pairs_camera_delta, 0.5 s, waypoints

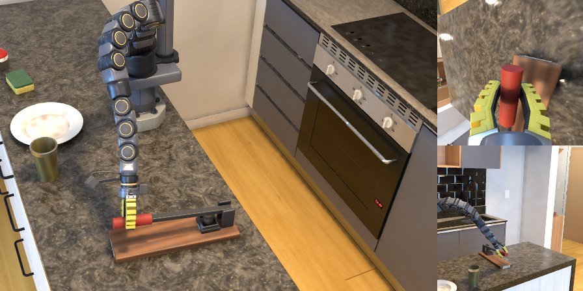R -223 189 1471, -2 100 5, -33 -5 94, 26. Camera 1202, 7 -76 -65

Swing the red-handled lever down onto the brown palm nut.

position x=-1 y=+3 z=+4 rotation rx=+0.4 ry=+0.6 rz=-0.2 grip=+31
